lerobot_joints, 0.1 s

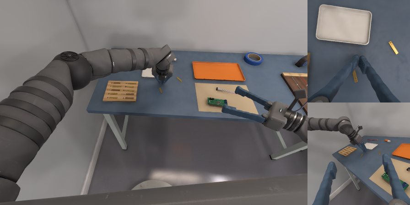R joints -45 46 35 127 137 -48 129, 393 -332 187, 69 70 -18, 69 -71 -14, 124. L joints 82 -4 -106 59 -129 72 40, 661 -100 30, 37 -7 -93, -19 -98 0, 0. Camera 93 -6 617, 58 -5 -81, -8 -100 0
{"right_j1.pos": -45.0, "right_j2.pos": 46.1, "right_j3.pos": 35.4, "right_j4.pos": 126.9, "right_j5.pos": 137.5, "right_j6.pos": -48.3, "right_j7.pos": 129.2, "right_grip.pos": 100, "left_j1.pos": 82.1, "left_j2.pos": -3.7, "left_j3.pos": -105.5, "left_j4.pos": 58.7, "left_j5.pos": -128.8, "left_j6.pos": 71.8, "left_j7.pos": 40.3, "left_grip.pos": 0}

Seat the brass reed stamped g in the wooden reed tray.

{"right_j1.pos": -45.0, "right_j2.pos": 46.1, "right_j3.pos": 35.4, "right_j4.pos": 126.9, "right_j5.pos": 137.4, "right_j6.pos": -48.2, "right_j7.pos": 129.2, "right_grip.pos": 100, "left_j1.pos": 82.8, "left_j2.pos": -1.3, "left_j3.pos": -106.5, "left_j4.pos": 68.4, "left_j5.pos": -130.7, "left_j6.pos": 72.0, "left_j7.pos": 42.8, "left_grip.pos": 0}
